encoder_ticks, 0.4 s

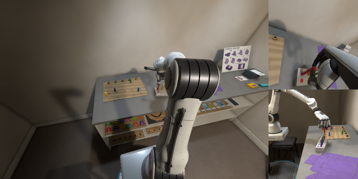R joints 20 14 105 -44 33 37, 642 -262 946, -2 -9 -100, 77 -64 4, 2, tips 25 48 154, 26 81 156, 9 61 98, -14 57 88, -30 56 79. Torso joints 448. Base. Camera 22 136 1519, 70 -17 -69, -24 -97 0
2274,2211,3246,1547,2425,2469,2,25,48,154,26,81,156,9,61,98,-14,57,88,-30,56,79,448,0,0,2048

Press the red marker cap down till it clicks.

2274,2209,3242,1552,2430,2461,0,25,53,152,27,76,154,9,61,93,-14,58,83,-30,58,75,448,0,0,2048
